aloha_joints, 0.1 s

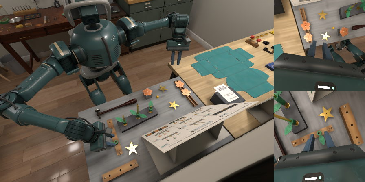R joints 97 59 -99 97 -74 63 -30, 518 -237 63, 20 40 -89, 90 -44 1, 34. L joints 98 70 -70 116 -78 92 9, 420 273 192, 27 -22 -93, -63 -77 0, 22. Torso joints 287. Base. Camera 749 -252 694, -49 36 -79, 62 78 -2
[1.707, 1.230, -1.227, 2.029, -1.367, 1.612, 0.160, 0.20, 1.697, 1.037, -1.719, 1.689, -1.287, 1.107, -0.532, 0.31, 0.287, 0.000, 0.000, 0.000]

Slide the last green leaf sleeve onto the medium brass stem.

[1.707, 1.230, -1.227, 2.028, -1.367, 1.611, 0.160, 0.20, 1.693, 1.029, -1.724, 1.688, -1.294, 1.105, -0.525, 0.27, 0.287, 0.000, 0.000, 0.000]
